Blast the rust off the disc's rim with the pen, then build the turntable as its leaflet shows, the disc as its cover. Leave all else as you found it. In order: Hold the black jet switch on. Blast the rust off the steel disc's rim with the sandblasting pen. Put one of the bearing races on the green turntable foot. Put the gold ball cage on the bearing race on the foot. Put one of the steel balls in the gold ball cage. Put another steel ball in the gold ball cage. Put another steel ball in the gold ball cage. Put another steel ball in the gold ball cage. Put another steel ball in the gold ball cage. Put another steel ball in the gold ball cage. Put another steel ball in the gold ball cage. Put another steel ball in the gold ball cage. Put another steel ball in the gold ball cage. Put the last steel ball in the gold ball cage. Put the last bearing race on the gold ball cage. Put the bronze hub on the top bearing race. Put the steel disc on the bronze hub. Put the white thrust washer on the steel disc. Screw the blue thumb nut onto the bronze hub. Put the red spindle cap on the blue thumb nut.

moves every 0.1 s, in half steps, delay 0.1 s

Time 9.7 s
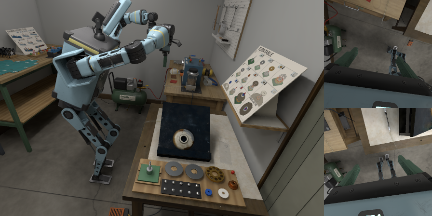C531 R511585550500600500497500400110e469555488 L482575655500600500496500400110e409534677

B510531502
B509529502
B509528502
B508527501
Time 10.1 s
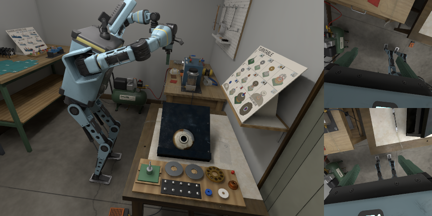C531 R516585564500600500497500400110e474555502 L486575669500600500496500400110e413534691

B508525501
B507522501
B507520502
B506518502
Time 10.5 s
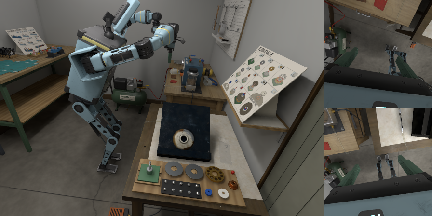C531 R520585575500600500498500400110e478555513 L489575680500600500497500400110e416534701

B505517501
B504515500
B504513501
B503510501
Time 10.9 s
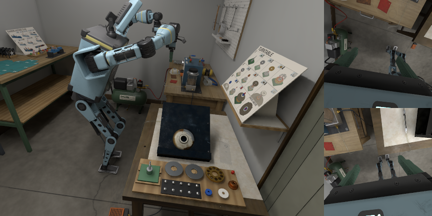C531 R522585582500600500498500400110e480555521 L491575687500600500497500400110e418534709

B503508501
B502505500
B501503500
hold
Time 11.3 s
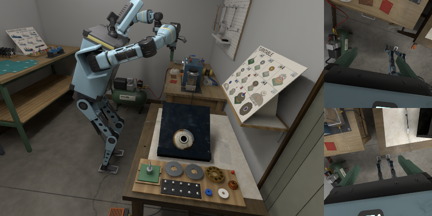C531 R523585585500600500498500400110e482555524 L492575690500600500497500400110e419534712

hold
hold
hold
hold
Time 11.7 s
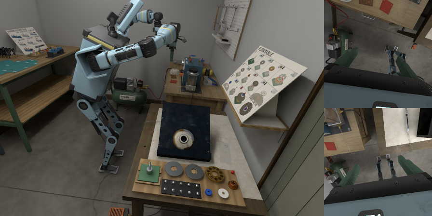C531 R523585585500600500498500400110e482555525 L492575690500600500497500400110e419534713

E497500
E478502
E448504
E417507
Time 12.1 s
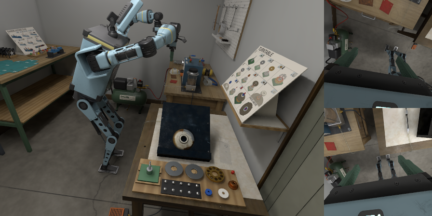C531 R523585586500600500498500400110e482555525 L492575690500600500497500400110e419534713

E399509
E401509
E426506
hold
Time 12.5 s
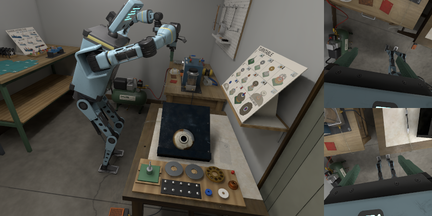C531 R523585586500600500498500400110e482555525 L492575690500600500497500400110e419534713

hold
hold
hold
hold
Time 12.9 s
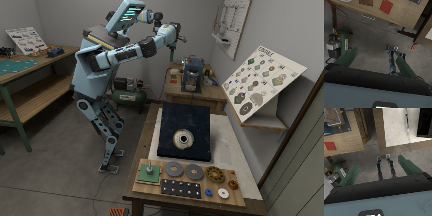C531 R523585586500600500498500400110e482555525 L492575690500600500497500400110e419534713

hold
hold
hold
hold
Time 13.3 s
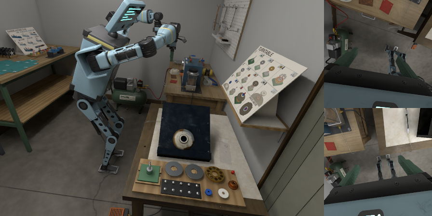C531 R523585586500600500498500400110e482555525 L492575690500600500497500400110e419534713

hold
hold
hold
hold
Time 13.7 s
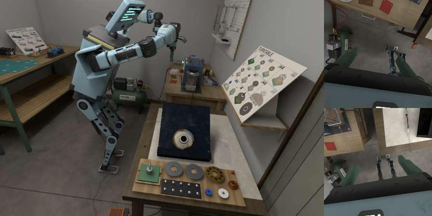C531 R523585586500600500498500400110e482555525 L492575690500600500497500400110e419534713

hold
hold
hold
hold
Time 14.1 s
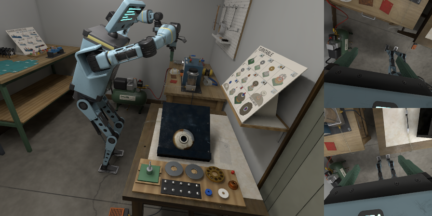C531 R523585586500600500498500400110e482555525 L492575690500600500497500400110e419534713

hold
hold
hold
hold
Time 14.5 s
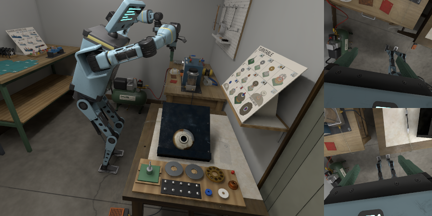C531 R523585586500600500498500400110e482555525 L492575690500600500497500400110e419534713

hold
hold
hold
hold
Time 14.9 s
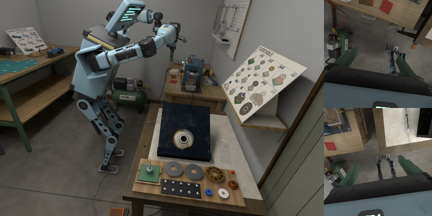C531 R523585586500600500498500400110e482555525 L492575690500600500497500400110e419534713

hold
hold
hold
hold
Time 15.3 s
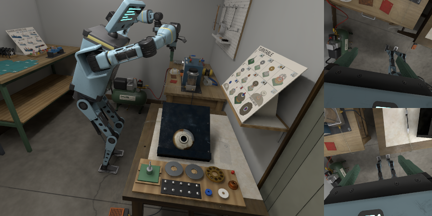C531 R523585586500600500498500400110e482555525 L492575690500600500497500400110e419534713

hold
hold
hold
hold
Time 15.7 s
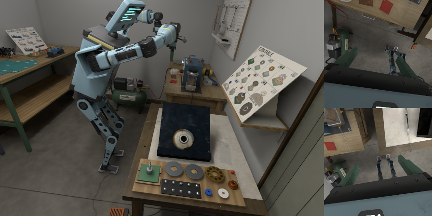C531 R523585586500600500498500400110e482555525 L492575690500600500497500400110e419534713

hold
hold
hold
hold
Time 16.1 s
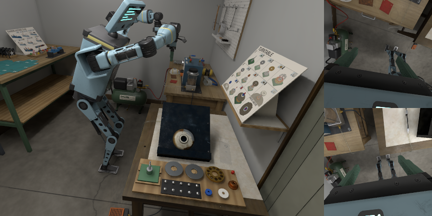C531 R523585586500600500498500400110e482555525 L492575690500600500497500400110e419534713

hold
hold
hold
hold
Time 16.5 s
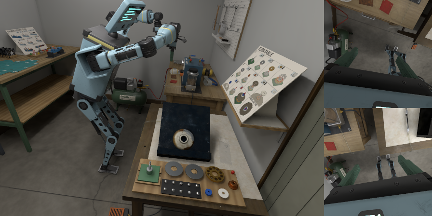C531 R523585586500600500498500400110e482555525 L492575690500600500497500400110e419534713

hold
hold
hold
hold
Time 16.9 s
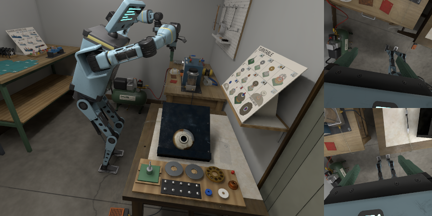C531 R523585586500600500498500400110e482555525 L492575690500600500497500400110e419534713

hold
hold
hold
R499502504502502501500
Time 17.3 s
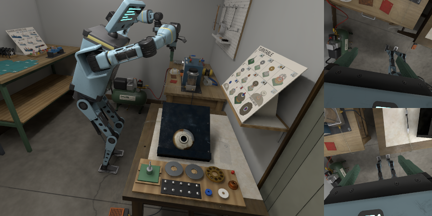C531 R523585586500600500498500400110e482555525 L492575690500600500497500400110e419534713

R495510524514510507500e501500498 L504504499499500496500
R493518549530522513493e505514495 L508510498498498492496
R490518577547538524500e510534491 L514520497495496487500
R488516595558550536492 L519528495494496483493
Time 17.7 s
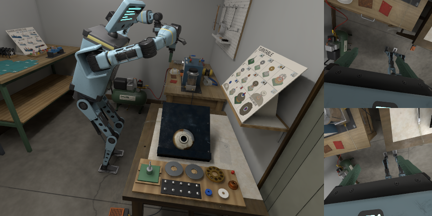C531 R522588593494599515486514402103e482556524 L493576690504600499498499400106e419535713

R493500600563560547500 L523532494492496477500
R502488594562566553496 L525536494492494475496
R516472583557568558500 L527536493492494475500
R529464569554566563496 L527534492492494475497
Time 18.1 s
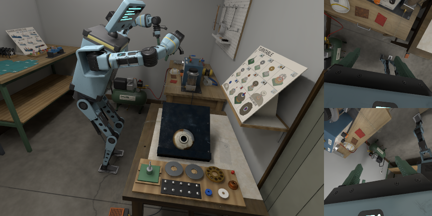C531 R521587613481576562437539433094e485569523 L498583689521598494501493400098e416543719

R546460553551566566500 L525534492492494475500
R559460539547566569496 L525534494492494473496
R572464524544566572500 L525534494490494474500
R582470509542564572496 L525534494490494476496
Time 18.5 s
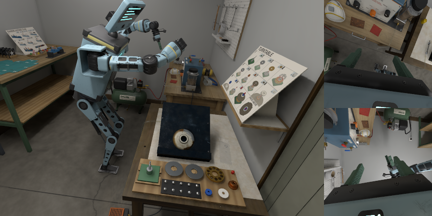C531 R531579624490540591402512484086e487580521 L504591687540591489504487401091e414554724

R587480494539558569500 L525532494492494477500
R587490483536554565496 L523528492492496477497
R592502470536554565500e500514475 L522528491492496477500e536666504
R601512457538558571496 L526532490492494477496e532654488
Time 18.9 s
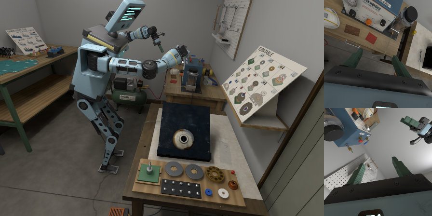C531 R550575622517514598411460521078e486587518 L509597686555582485504479402084e415577729

R605526442538560573500 L524534496492492477500
R601538433538560573500 L523530494492494475500
R590550429537556567496 L522530497492494477496
R573554429532550558500 L520524497493494479500
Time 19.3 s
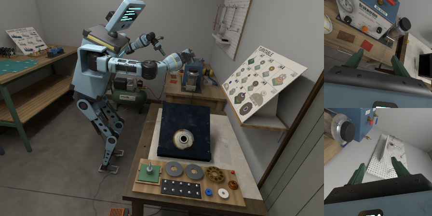C531 R572582610552507585459415533070e486586512 L514604685569570483505473404076e419605725

R563558429527546553497 L518522496495496481497
R555562427527546551500 L516522496496496482500
R546566425526546549500 L516524496494496483500
R539574423524546550496 L518524496493496481496
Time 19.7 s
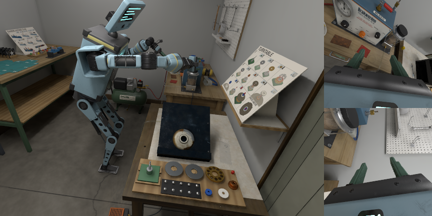C531 R585595595574516565505402519067e485573510 L518609684579559484504468405073e416618720

R531586416525550552500 L519524495493496479500
R525598408527556553497 L519526495493494479496
R513586419521548544500 L516524498493494481500
R503562442514534532500 L512518497495496487500
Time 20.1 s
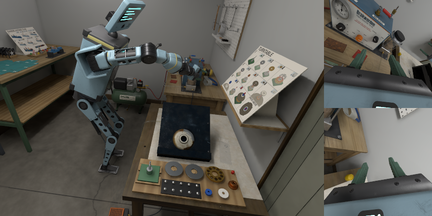C531 R591613576584536540543410490060e484563517 L522615683587546484502463407065e413630714

R494548458510526526500 L510512498497498488500
R493550463510526524500 L510512498498498490500
R493550461509526522500 L508512498496498491497
R486558452513530528500 L510514498495496487500
